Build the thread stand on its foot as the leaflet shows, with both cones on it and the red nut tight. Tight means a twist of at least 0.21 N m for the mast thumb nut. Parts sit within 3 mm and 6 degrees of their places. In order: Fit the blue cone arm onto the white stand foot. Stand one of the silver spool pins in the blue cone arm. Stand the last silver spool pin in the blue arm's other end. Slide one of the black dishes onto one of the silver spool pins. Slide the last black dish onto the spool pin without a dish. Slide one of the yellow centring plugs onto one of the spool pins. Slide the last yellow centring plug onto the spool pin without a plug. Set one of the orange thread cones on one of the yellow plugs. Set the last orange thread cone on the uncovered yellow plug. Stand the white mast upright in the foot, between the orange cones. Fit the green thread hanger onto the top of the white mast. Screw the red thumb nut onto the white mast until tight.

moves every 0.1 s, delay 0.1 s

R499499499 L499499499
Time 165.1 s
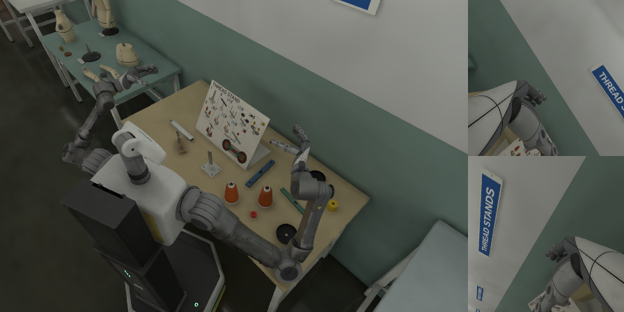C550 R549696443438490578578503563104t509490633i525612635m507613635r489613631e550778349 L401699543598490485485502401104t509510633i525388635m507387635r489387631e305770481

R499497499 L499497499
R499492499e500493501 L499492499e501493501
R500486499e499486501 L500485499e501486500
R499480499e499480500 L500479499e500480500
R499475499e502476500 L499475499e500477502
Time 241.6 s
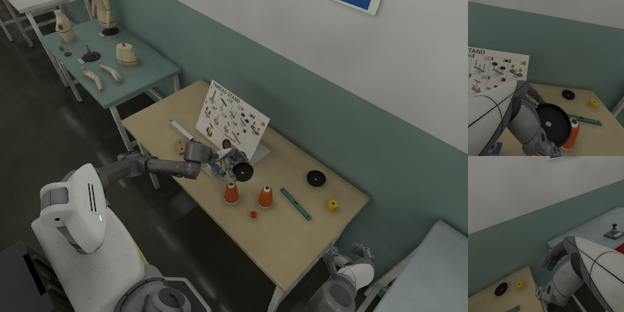C550 R579698331499564577600500501040t514523634i525578636m507579635r489543571e511645218 L506745441559574467451501413060t510501634i516399636m507452568r489453560e384747448

L455486544500489500500t500481501
L456485544500488500500t500481501e461485507
L456486544500488500500t500481501
L456488543500489501500t500481501
L457493542500489501500t500481501
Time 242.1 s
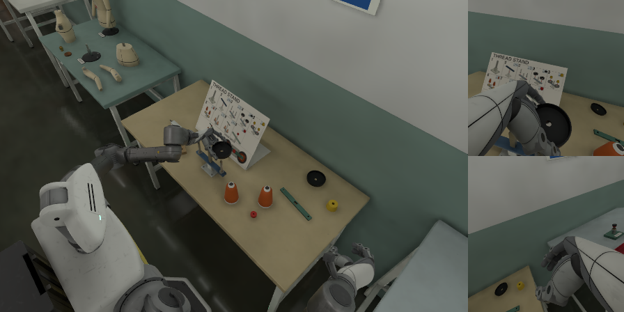C550 R579698331499564577600500501040t514523634i525578636m507579635r489543571e511645218 L483738465565574480471500404060t510501634i516399636m507452568r489453560e362741451

L460504540500490500500t500481501e466493495
L463517537500490500500t500481501e468500489
L466527534501491500500t500481501e473507485
L469532531501492500500t500481501e478510483
L476526523500493500500t500481501e485509487
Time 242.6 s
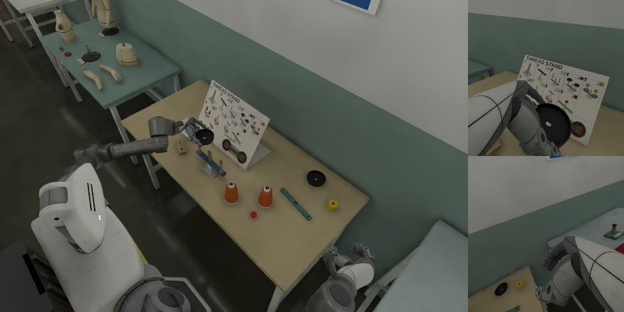C550 R579698331499564577600500501040t514523634i525578636m507579635r489543571e511645218 L464741485567574491487500401060t510501634i516399636m507452568r489453560e343738447

L484516514500495500500t500481501
L492508506t500481501
Lt500481501
Lt500481501
L500499499t500481501
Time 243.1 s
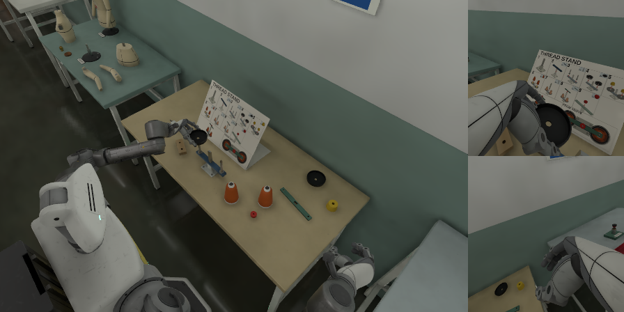C550 R579698331499564577600500501040t514523634i525578636m507579635r489543571e511645218 L455751494567574497495500400060t510501634i516399636m507452568r489453560e338741443

Lt500481501
Lt500481501
Lt500481501
Lt500481501
Lt500481501
Lt500481501
L499500500t500481501
L499503500t500481501
L499506500499500499500t500481501
L499509500t500481501
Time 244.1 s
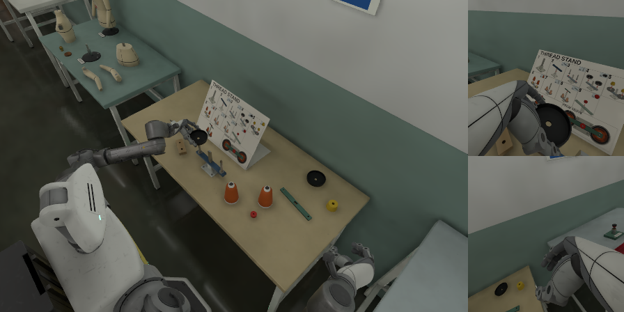C550 R579698331499564577600500501040t514523634i525578636m507579635r489543571e511645218 L455752494567574497495500400060t510501634i516399636m507452568r489453560e338741443

L498510500t500481501
L499510500t500481501
L499514499t500481501
L499522499t500481501
L499527500t500481501
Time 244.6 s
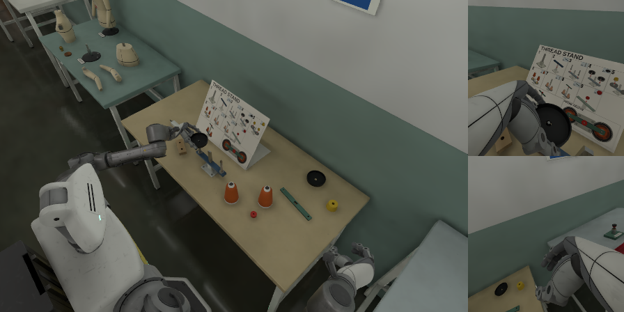C550 R579698331499564577600500501040t514523634i525578636m507579635r489543571e511645218 L455758495568573496495499400060t510501634i516399636m507452568r489453560e338745440

L499529500t500482501e502512490
L499528499t500481501
L499524499t500481501
L499518500t500482501
L499510500t500482501
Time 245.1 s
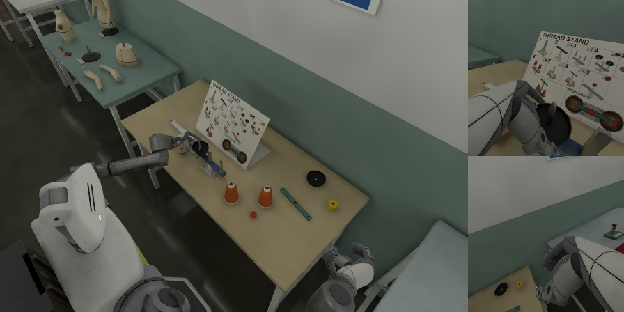C550 R579698331499564577600500501040t514523634i525578636m507579635r489543571e511645218 L455772494568573496495499400060t510501634i516399636m507452568r489453560e339751434

L499504499t500481501
Lt500481501
Lt500482501
Lt500482501
Lt500482501
Lt500482501
Lt500482501
Lt500482501
Lt500482501
Lt500491501i500509501
Lt500499500i500501500
Lt500501500i500499500
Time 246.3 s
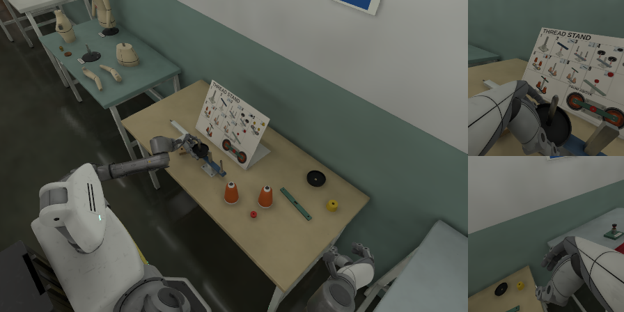C550 R579698331499564577600500501040t514523634i525578636m507579635r489543571e511645218 L455776494568573496495499400060t510502634i516399636m507452568r489453560e339753433

hold
Lt500501500i500499500
hold
Lt499504500i500495500m500500501
Lt499506499i500491499m500501506r500502505
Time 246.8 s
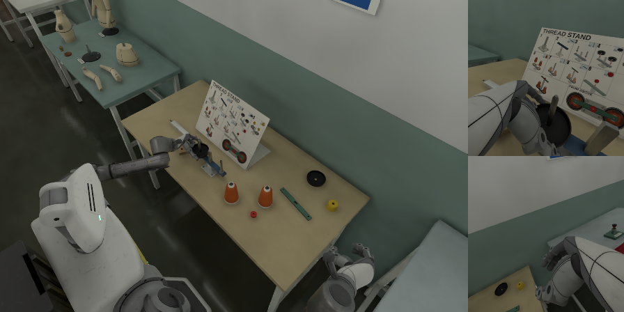C550 R579698331499564577600500501040t514523634i525578636m507579635r489543571e511645218 L455776494568573496495499400064t510504634i516397635m507452568r489453560e339753433

Lm500502508
Lm500502508r500501506
Lt500501500m500500506r500501506
Lm500499504r500501505
Lm500499503r500501504
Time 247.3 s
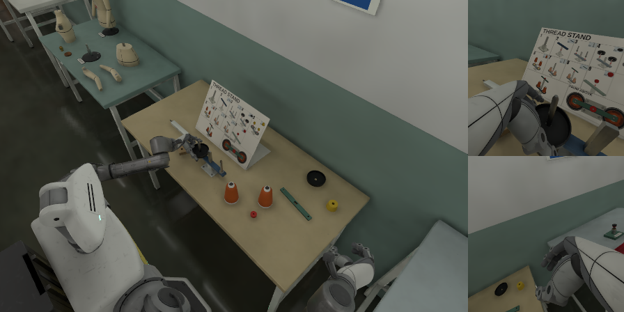C550 R579698331499564577600500501040t514523634i525578636m507579635r489543571e511645218 L455776494568573496495499400074t509510633i516388634m507454577r489455567e339753433

Lr500501502
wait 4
Rt500499500i500502500m500499500
Rt499493502i499510502m499490496
Rt497481502i495522502m498476478
Rt496473500i493527499m499470457
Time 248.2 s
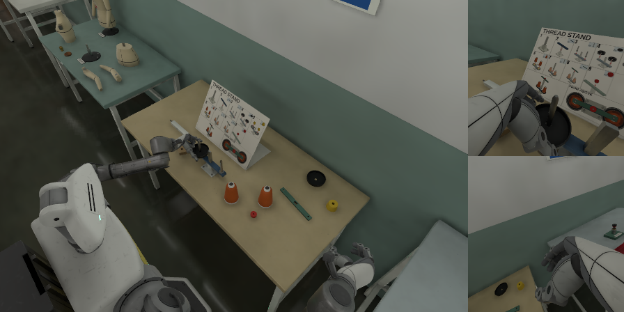C550 R579698331499564577600500501045t513518635i525585637m506573632r489543571e511645218 L455776494568573496495499400074t509510633i516388634m507453580r489457571e339753433

Rt496475497i493522496m501480453
Ri495512497m501493470
Rt499494498m501498490
Rm500500496
hold
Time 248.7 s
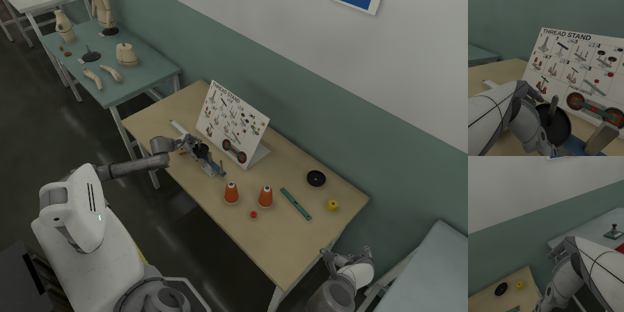C550 R579698331499564577600500501072t509490633i516611635m507546583r489543571e511645218 L455776494568573496495499400074t509510633i516388634m507453580r489457571e339753433

Rm500501498 L498498500
L495494500
L491489500
L487483500
L484477500
L483473500
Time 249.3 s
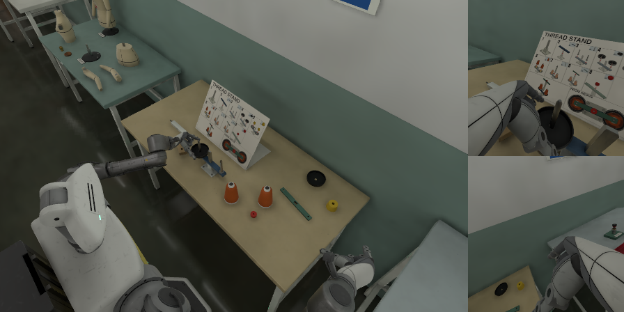C550 R579698331499564577600500501073t509490633i516610635m507547580r489543571e511645218 L451772495568573496495499400074t509510633i516388634m507453580r489457571e336750434

L483466499499500499500e481475509
L485456497499501498500e481470512
L486449496500501498500e482468512
L487444496500501497500e483466512
L487442496500501497500e484462512
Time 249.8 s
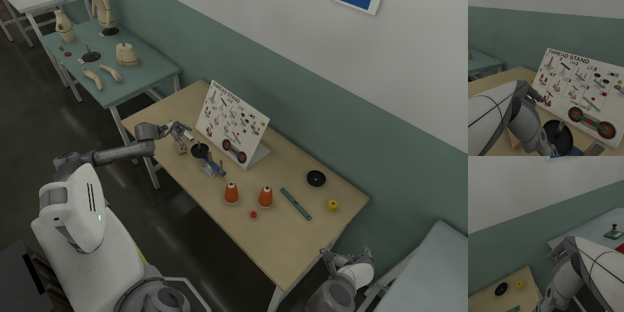C550 R579698332499564577600500501073t509490633i516610635m507547580r489543571e511645218 L443751494570572496495499400074t509510633i516388634m507453580r489457571e326737438

L487441495500502497500e484462510
L487440495500502497500e486462508
L487441495500501497500e487463506
L487442496500501497500e489464505
L488445496500501497500e489466503
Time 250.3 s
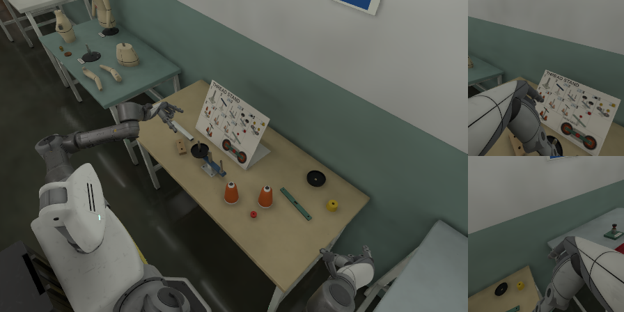C550 R579698332499564577600500501073t509490633i516610635m507547580r489543571e511645218 L437720492573568494493499400074t509510633i516388634m507453580r489457571e317717443

L490453496500501497500e493474502
L493467497
L495481498500501499500
hold
hold
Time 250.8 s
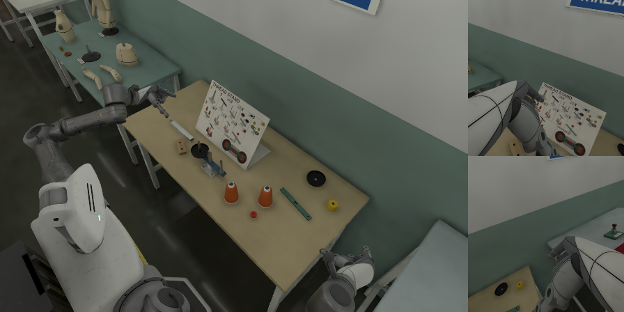C550 R579698331499564577600500501073t509490633i516610635m507547580r489543571e511646218 L432698490576565493491500400074t509510633i516388634m507453580r489457571e314704444

hold
L499499499
hold
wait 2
B503502500
B512507500
